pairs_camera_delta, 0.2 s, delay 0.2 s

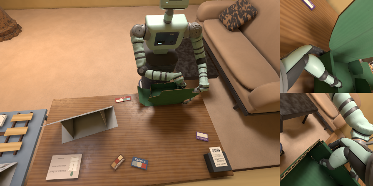R 364 -39 1171, -13 55 82, 98 -5 19, 3, tips 12 26 103, 19 42 101, 3 42 105. L 366 36 1101, -99 -3 11, 2 -100 -4, 81, tips 14 11 103, 18 -89 104, 3 -89 105. Base. Camera 1769, 2 -54 -84

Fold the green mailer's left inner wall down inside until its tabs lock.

R: position x=+0 y=+1 z=+0 rotation rx=+0.8 ry=+5.8 rz=-3.3 grip=-3 thumb thumb_x=+4 thumb_y=+34 thumb_z=-17 index index_x=-2 index_y=-12 index_z=-6 middle middle_x=+3 middle_y=-23 middle_z=-17 | L: position x=+1 y=+0 z=+0 thumb thumb_x=-1 thumb_y=-1 thumb_z=+0 index index_x=+0 index_y=+0 index_z=+0 middle middle_x=+0 middle_y=+3 middle_z=+1 | base forward=+0 left=+0 turn_left=+0.0
